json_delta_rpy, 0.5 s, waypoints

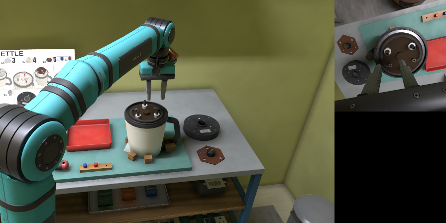R 370 -538 254, -1 0 -100, 39 92 0, 38. Base. Camera -412 10 811, 67 -51 -54, -57 -82 7

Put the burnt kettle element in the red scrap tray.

{"arm": {"position": {"x": 16.4, "y": 25.1, "z": -24.3}, "rotation": {"roll": 0.2, "pitch": -0.3, "yaw": -0.1}}, "base": {"forward": 0.0, "left": -0.1, "turn_left": 0.0}}
